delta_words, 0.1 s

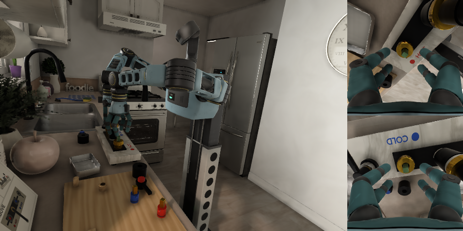R -314 294 958, -1 100 0, 35 0 -94, 52, tips 18 -34 131, 19 34 131, -19 34 131, -19 -34 131. L -215 287 792, 1 100 0, 43 0 90, 53, tips 18 34 131, 19 -35 131, -19 -34 131, -19 34 131. Base. Camera 412, 2 24 97, 100 -9 0

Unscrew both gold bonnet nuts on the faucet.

R right 4 up 1 away 2 cw 1 open 1i500500500m500500500 L left 3 down 6 away 3 cw 1 tipleft 1 open 1t500500500i500500500m500500500r500500500 B500500500
